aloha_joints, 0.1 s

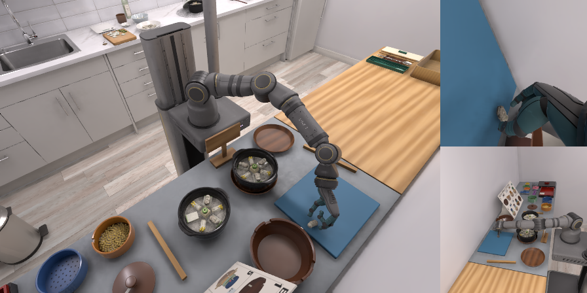R joints -38 76 -59 58 21 40 16, 667 1 40, -11 -48 -87, 97 -23 0, 21, tips 13 16 105, 13 63 105, 5 37 62. Torso joints 569. Base. Camera 748 -408 727, -56 40 -72, 62 79 -5
[-0.664, 1.333, -1.034, 1.007, 0.359, 0.696, 0.274, 0.27, 0.013, 0.016, 0.105, 0.013, 0.063, 0.105, 0.005, 0.037, 0.062, 0.569, 0.000, 0.000, 0.000]

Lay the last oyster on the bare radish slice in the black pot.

[-0.661, 1.357, -1.028, 1.004, 0.361, 0.680, 0.289, 0.27, 0.013, 0.016, 0.105, 0.013, 0.062, 0.105, 0.005, 0.037, 0.062, 0.569, 0.000, 0.000, 0.000]
